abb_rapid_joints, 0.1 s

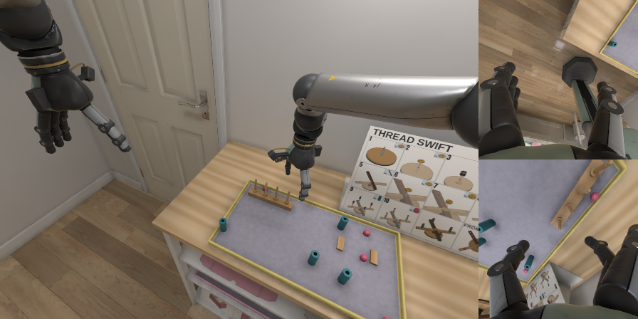R joints 111 12 -120 71 -72 27 130, 630 -108 130, -1 0 -100, 95 32 0, 92, tips 0 -58 145, 23 102 129, 0 52 147, -23 102 129. L joints -15 143 25 103 -76 49 -141, 470 369 354, 0 0 -100, 0 -100 0, 126, tips 0 76 145, 23 -74 147, 0 -74 147, -23 -74 147. Torso joints 726. Base. Camera 140 12 614, 77 9 -64, 12 -99 0
T_ROB_R: MoveAbsJ [110.6,12.2,-120.2,71.4,-71.8,27.3,129.8], vmax, fine, tool0;
T_ROB_R: g_MoveTo 92.3;
T_ROB_R: Set_thumb [0.0,-58.5,145.5];
T_ROB_R: Set_index [23.0,102.4,129.3];
T_ROB_R: Set_middle [0.0,51.5,146.7];
T_ROB_R: Set_ring [-23.0,102.5,129.2];
T_ROB_L: MoveAbsJ [-14.8,143.2,24.9,102.7,-75.9,49.2,-141.4], vmax, fine, tool0;
T_ROB_L: g_MoveTo 126.1;
T_ROB_L: Set_thumb [0.0,75.7,144.9];
T_ROB_L: Set_index [23.0,-74.1,146.5];
T_ROB_L: Set_middle [0.0,-74.1,146.5];
T_ROB_L: Set_ring [-23.0,-74.1,146.5];
Set_torso [726.5];
Set_base [0.0,0.0,0.0];

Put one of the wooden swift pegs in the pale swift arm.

T_ROB_R: MoveAbsJ [109.3,11.1,-120.1,70.1,-71.1,26.6,130.0], vmax, fine, tool0;
T_ROB_R: g_MoveTo 76.4;
T_ROB_R: Set_thumb [0.0,-51.5,145.0];
T_ROB_R: Set_index [23.0,102.9,128.9];
T_ROB_R: Set_middle [0.0,39.5,146.7];
T_ROB_R: Set_ring [-23.0,102.5,129.1];
T_ROB_L: MoveAbsJ [-14.8,143.3,24.9,102.6,-75.8,49.3,-141.4], vmax, fine, tool0;
Set_base [-0.1,0.0,0.0];
